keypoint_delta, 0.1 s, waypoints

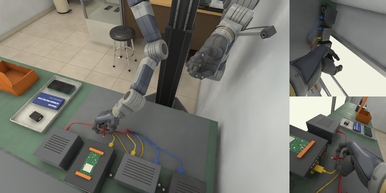R -163 665 310, -12 93 -35, -95 0 32, 0, tips 15 37 106, 24 54 107, 7 45 62, -10 43 56, -22 42 51. L 135 264 311, -78 -28 -56, 3 -91 42, 8, tips 15 -30 124, 16 -64 125, 6 -44 74, -10 -41 66, -21 -40 59. Base. Camera 706, 2 78 62, 100 -3 0

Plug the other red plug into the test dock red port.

R496506493499499499499499500t503511493i497490494m500500500r500500500l500501499 L500499501500501499500502499t500500500i500500500m500500500r500500500l500500500 B500500500
